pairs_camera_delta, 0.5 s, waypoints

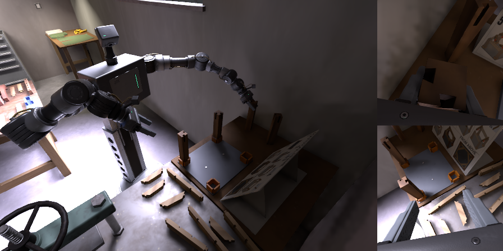R -157 11 770, 66 40 64, 36 57 -73, 70. L 480 -133 1360, 64 76 11, -54 54 -64, 44. Base. Camera 1801, -4 -78 -63

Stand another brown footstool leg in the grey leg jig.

R: position x=-1 y=+0 z=+0 rotation rx=+0.0 ry=+0.0 rz=-0.1 | L: position x=-112 y=+83 z=-154 rotation rx=+0.3 ry=+4.4 rz=+3.4 grip=-10 | base forward=+0 left=+0 turn_left=+0.0
